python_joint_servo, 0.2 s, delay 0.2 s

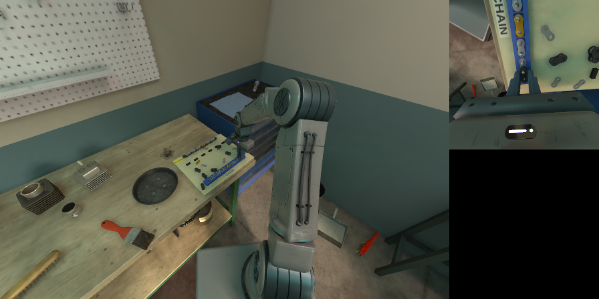R joints 16 33 21 103 -15 47 65, 569 -6 41, 0 0 -100, 80 59 0, 14. Torso joints 529. Base. Camera 5 141 644, 71 -8 -70, -11 -99 0
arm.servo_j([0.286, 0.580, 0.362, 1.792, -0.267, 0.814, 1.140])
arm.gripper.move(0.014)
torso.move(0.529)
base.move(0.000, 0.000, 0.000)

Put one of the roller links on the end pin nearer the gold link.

arm.servo_j([0.286, 0.581, 0.361, 1.794, -0.267, 0.811, 1.139])
arm.gripper.move(0.029)
